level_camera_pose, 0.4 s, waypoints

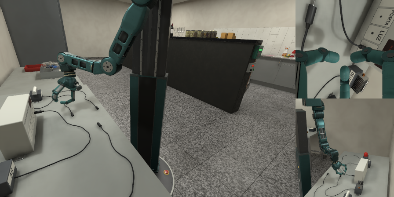R -475 348 680, -38 76 -52, -72 -60 -35, 23, tips 0 -20 136, 18 10 136, -17 10 136. Base. Camera 421, 2 41 91, 100 -5 0
R381587420462576448428440465023t500500500i500500500m500500500 B500500500

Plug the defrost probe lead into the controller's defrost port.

R388590424502583444444454431023
